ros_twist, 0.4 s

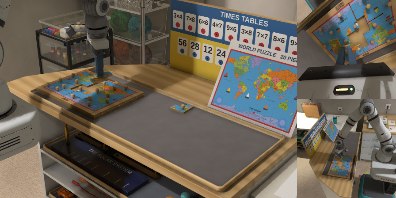R 491 52 106, 0 -1 -100, 42 91 -1, 10. Base. Camera -355 -1034 667, 63 64 -44, 71 -71 0

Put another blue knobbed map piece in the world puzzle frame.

twist: {linear: {x: 0.028, y: 0.124, z: -0.048}, angular: {x: 0.00, y: 0.01, z: 0.58}}
gripper: {position: 0.007}
cmd_vel: {linear: {x: 0.000, y: 0.000}, angular: {z: 0.000}}
